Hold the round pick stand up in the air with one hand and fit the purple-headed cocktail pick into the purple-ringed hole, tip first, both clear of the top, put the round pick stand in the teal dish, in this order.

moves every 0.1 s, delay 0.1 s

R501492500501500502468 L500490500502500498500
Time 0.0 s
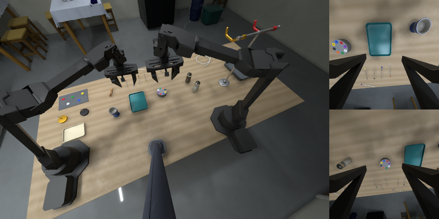C562 R501601345501600499403501475066 L448619351499600499403499475066

L502488490502507498500
L504485474502517498500
L506483453502530497500
L505478435502540496500
R491498506500495504500 L501480423503547495500
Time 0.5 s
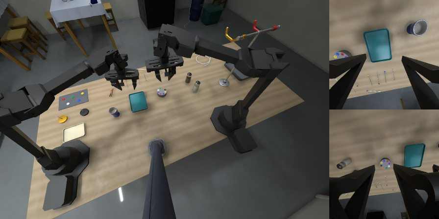C562 R501601345501600500403501475034 L449621344498600497400497494066

R477506516499487508500 L496487418502550495500
R459515530499477513500 L491496420502549495500
R446522542501470518500 L487504427502545495500
R441525552503466521500 L487512442502536496500
R441525558507465523500 L489520459502525496500
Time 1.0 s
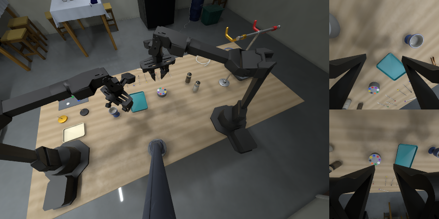C562 R488608354488599497417488446034 L446624313498600497419500559066

R444525564510466524500 L493526476502514497500
R448524569513467524500 L496530488501507499500
R452523574517469524500 L498523494500503500500
R457522578520471523500 L499513498
R462520581523473522500
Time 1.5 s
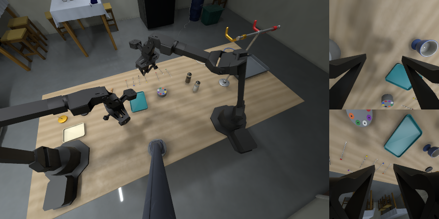C562 R468621379461592500456481412034 L444635307498600497427501568066

R468520584526475520500 L500503499
R476520585528478518500
R483521586530480517500
R490522584531483514500
R496523580531486512500
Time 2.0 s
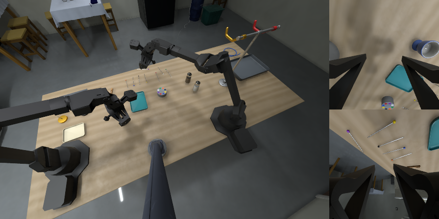C562 R459632407442580512488506401034 L444636307497600496427500568066

R501527567526491509500 L501500500
R504532551520494506500
R504532533
R504531517506500502500
R502522508
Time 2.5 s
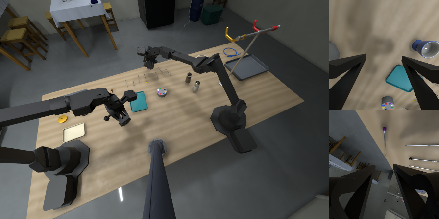C562 R460646428433570525499533406034 L444636307497600496427500568066

hold
hold
hold
R500494503502500502482
R497493506
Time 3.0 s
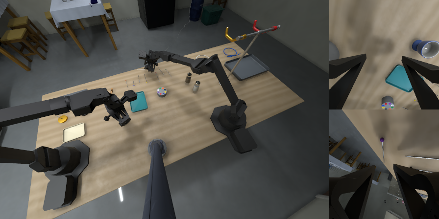C562 R460651429433570526498534406031 L444636307497600496427500568066

R495492509504501503500
R493495513504501504500
R492497515505502504500
R492501515
R493504514504502504500
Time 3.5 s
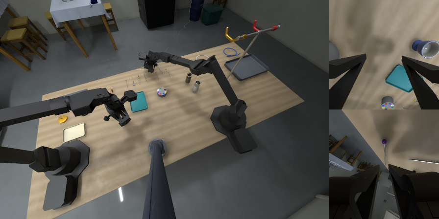C562 R459654431433568528497536407016 L444636307497600496427500568066

R494506512
R495506510
R497508506501501502500
R499507503
R500505502501500501500
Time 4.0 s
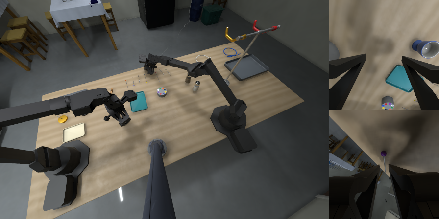C562 R458660433432567530496537407017 L444636307497600496427500568066

hold
R501506501
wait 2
R501508501
R501510501499501499484
R501511501
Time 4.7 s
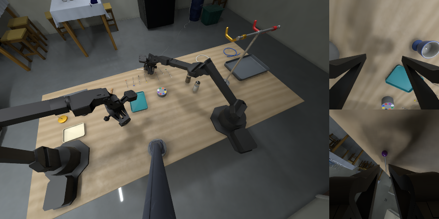C562 R458660433431566530496538407016 L444636307497600496427500568066

hold
hold
hold
hold
hold
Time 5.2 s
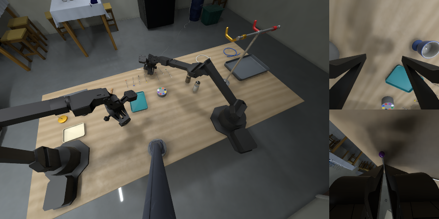C562 R457661433432566530495537407001 L444636307497600496427500568066

hold
R496468499503499502500
R489434493504497504500
R482424470504491504500
R474420446504485505500 L501499500
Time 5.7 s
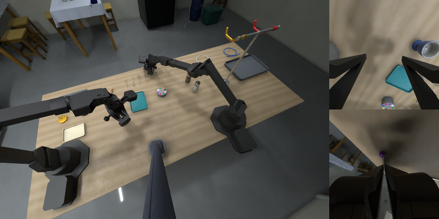C562 R457660432433568528497536407001 L444636307497600496427500568066

R470425427505481507500
R472440416503480506500
R477451412502480506500
R482454411502481506500
R488456411503481506500
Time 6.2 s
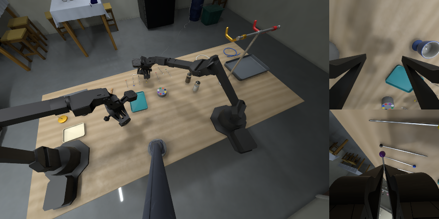C562 R449649404427567511520536409001 L444636307497600496427500568066

R494458410503482507500
R500461409503482507500
R506464409502483507500
R511467411502484506500
R517470413502484506500
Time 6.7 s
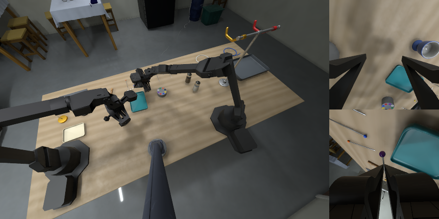C562 R450646366425566491543537418001 L444636307497600496427500568066

R523474415502485506500
R528478417503485506500
R532484423503487506500
R534492431502488505500
R530508447501492503500
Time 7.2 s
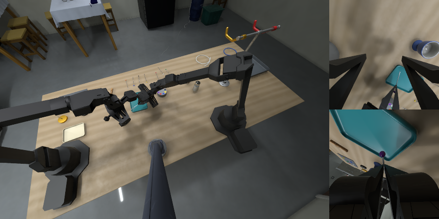C562 R461647335428565477559540430001 L444636307497600496427500568066

R524522463501495501500
R515525480
R507521492
R503516498
R501510500
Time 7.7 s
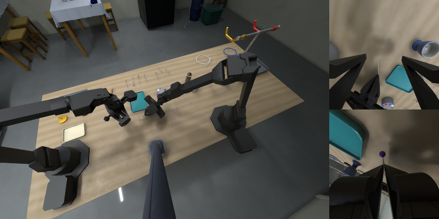C562 R467656326429565474562542434001 L444636307497600496427500568066

hold
hold
R500501501499501500500
R500503502498502500500
R500506502
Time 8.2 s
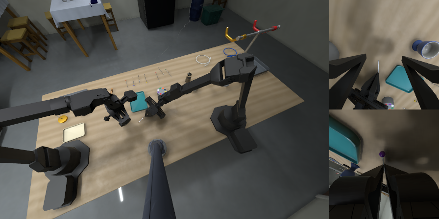C562 R467658326428565474561541432001 L444636307497600496427500568066

R500506502498502500500
R500505501498501500500
hold
hold
R502506500499500499517 L501498500501500499468
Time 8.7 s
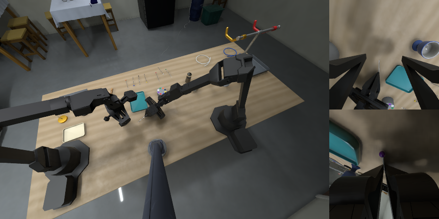C562 R467659326427564474560540431001 L444636307497600496427500568066

hold
hold
L501498500
hold
hold
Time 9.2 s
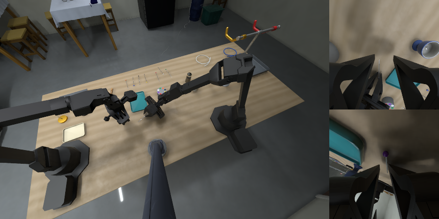C562 R466658327426563474559540430016 L444636307497600496427500568034

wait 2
R502495496499499499500
R496469496497500501500
R493457497490503500540
R490458499480508497540
R488459503471513494540
R490463508466516490537
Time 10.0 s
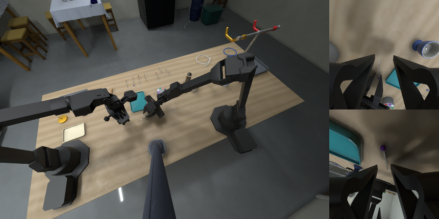C562 R466654326429564469556525421033 L444636307497600496427500568034

R492466511463518486500
R495470513463518483500
R499475514463519479500
R502481516464519476500
R505484518466519473500
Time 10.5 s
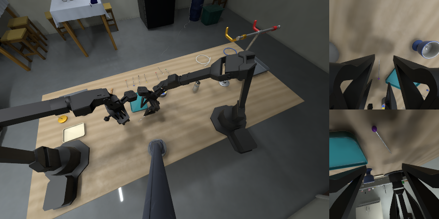C562 R465646329434561457535475410066 L444636307497600496427500568034

R508486520467520471500
R511488521469521469500
R514490523470522466500
R516491525472524464500 L506498504
R519492527474525462500 L515499512501500498500
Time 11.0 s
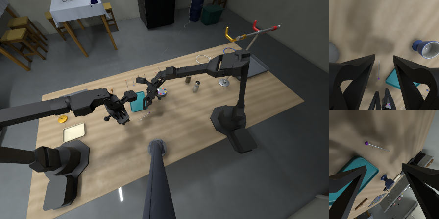C562 R469643336448564444483428433066 L444636307497600496427500568034

R521492529476526461500 L526503521
R523494531478527459500 L535508527502501497500
R525494532481528458500 L539515530
R527495533483530457500 L539521529
R528496533486530458500 L536524528
